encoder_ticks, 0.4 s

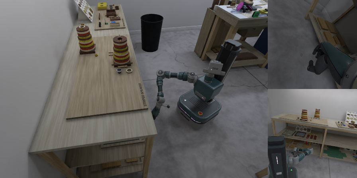R joints 77 55 -101 108 47 -43 48, 538 -137 177, 0 0 -100, 92 40 0, 14, tips 17 27 107, 18 67 108, 7 44 74, -10 41 66, -22 39 60. Torso joints 29. Base. Camera 1224 535 1584, -36 -60 -71, -85 53 -1
2919,2675,902,3282,2578,1553,2600,14,17,27,107,18,67,108,7,44,74,-10,41,66,-22,39,60,29,0,0,2048

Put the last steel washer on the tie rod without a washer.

2870,2561,854,3087,2617,1702,2486,18,16,23,106,17,70,108,7,44,75,-10,41,67,-22,39,60,29,0,0,2048
